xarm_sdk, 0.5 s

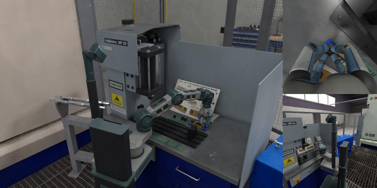R 632 -342 34, 0 1 -100, 31 95 1, 18, tips 0 -18 157, 17 0 157, 0 18 157, -19 0 157. Base. Camera -967 -645 1034, 80 43 -42, 46 -89 -4
arm.set_servo_cartesian([632.5, -342.0, 34.5, 179.7, -0.1, 161.7])
arm.set_gripper_position(93)
arm.move_thumb(0.0, -18.2, 156.7)
arm.move_index(17.4, 0.0, 157.1)
arm.move_middle(0.0, 18.3, 156.7)
arm.move_ring(-19.1, 0.0, 157.1)
base.move(0.0, 0.0, 0.0)

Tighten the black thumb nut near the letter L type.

arm.set_servo_cartesian([631.7, -342.3, 35.2, 180.2, -0.1, 98.3])
arm.set_gripper_position(14)
arm.move_thumb(0.0, -4.5, 149.6)
arm.move_index(-3.8, 0.0, 144.8)
arm.move_middle(0.0, -1.8, 145.4)
arm.move_ring(3.0, 0.0, 144.7)
